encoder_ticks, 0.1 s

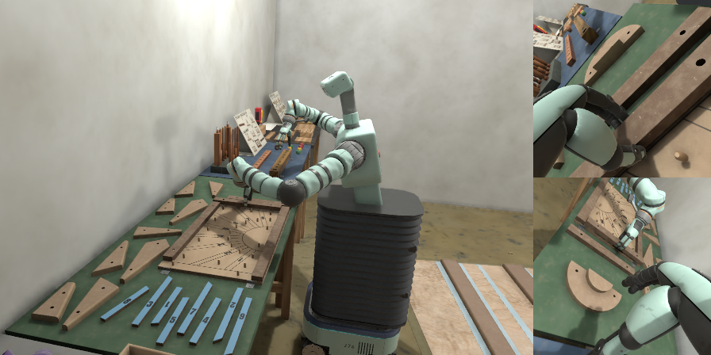R joints 71 81 -29 133 129 -81 25, 402 -152 195, 0 0 -100, 35 94 0, 81, tips 13 -10 103, 18 89 104, 3 90 105. L joints 55 69 -38 104 128 -83 -29, 493 218 28, 0 1 -100, -1 100 1, 29, tips 14 -19 105, 19 -60 106, 4 -61 105. Torso joints 147. Base. Camera 127 1631 638, 19 -93 -32, -98 -21 4
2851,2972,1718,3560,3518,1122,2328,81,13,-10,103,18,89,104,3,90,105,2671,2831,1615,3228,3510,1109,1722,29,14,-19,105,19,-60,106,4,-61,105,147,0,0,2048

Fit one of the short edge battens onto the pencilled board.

2852,2972,1718,3560,3517,1122,2328,81,13,-10,103,18,89,104,3,90,105,2671,2831,1615,3228,3510,1108,1722,33,14,-17,105,19,-63,105,4,-63,105,147,0,0,2048
